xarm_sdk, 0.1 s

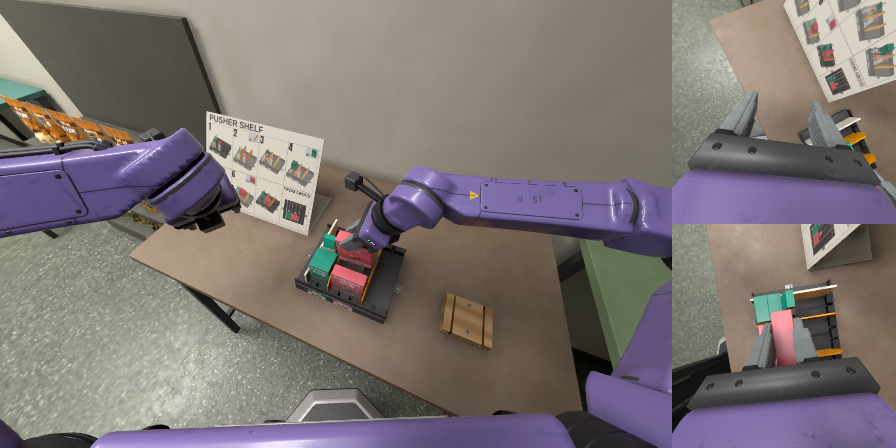R 439 -44 200, 28 45 -85, 90 -43 8, 27. L 436 217 294, 50 28 -82, 50 -87 0, 70. Base. Head -2 50. Camera 126 -2 623, 64 -2 -77, -3 -100 0
right.set_servo_cartesian([438.8, -43.6, 199.8, 174.9, -31.9, 67.4])
right.set_gripper_position(246)
left.set_servo_cartesian([435.9, 216.8, 293.9, 179.9, -34.8, 29.8])
left.set_gripper_position(633)
base.move(0.0, 0.0, 0.0)
head.move(-1.9, 50.0)

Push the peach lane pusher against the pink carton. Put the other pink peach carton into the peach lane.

right.set_servo_cartesian([443.8, -44.7, 175.7, 174.1, -31.9, 67.8])
right.set_gripper_position(0)
left.set_servo_cartesian([436.8, 216.8, 293.4, 179.9, -34.7, 29.8])
